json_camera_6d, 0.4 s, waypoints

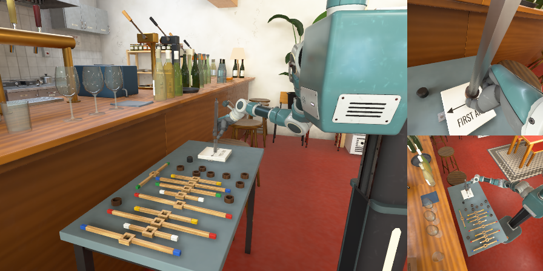R 69 -1 1341, -40 91 10, -44 -28 85, 19, tips 16 23 125, 15 69 125, 6 45 64, -10 43 57, -21 42 51. Base. Camera 1215, 1 -96 -28
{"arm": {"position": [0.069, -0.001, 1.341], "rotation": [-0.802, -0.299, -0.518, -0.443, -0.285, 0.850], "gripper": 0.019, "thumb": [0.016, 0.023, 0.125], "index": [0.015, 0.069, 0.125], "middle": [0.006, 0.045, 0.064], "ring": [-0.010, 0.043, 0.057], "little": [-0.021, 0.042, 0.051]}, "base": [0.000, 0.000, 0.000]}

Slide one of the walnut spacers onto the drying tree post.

{"arm": {"position": [0.069, 0.062, 1.360], "rotation": [-0.803, -0.301, -0.515, -0.435, -0.296, 0.851], "gripper": 0.003, "thumb": [0.016, 0.030, 0.123], "index": [0.016, 0.063, 0.124], "middle": [0.006, 0.045, 0.063], "ring": [-0.010, 0.043, 0.056], "little": [-0.021, 0.042, 0.052]}, "base": [0.000, 0.000, 0.000]}
